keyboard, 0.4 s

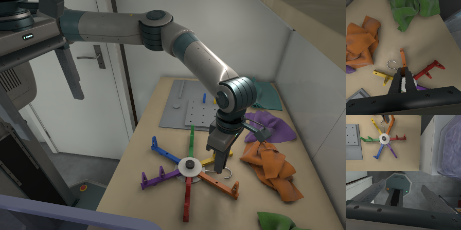R -252 235 320, 0 100 0, -32 0 -95, 128. L 131 493 367, -1 100 0, -62 0 -78, 11. Base. Camera 592, -2 62 79, 100 3 0

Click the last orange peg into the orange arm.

L> d1 f2 s1 x11
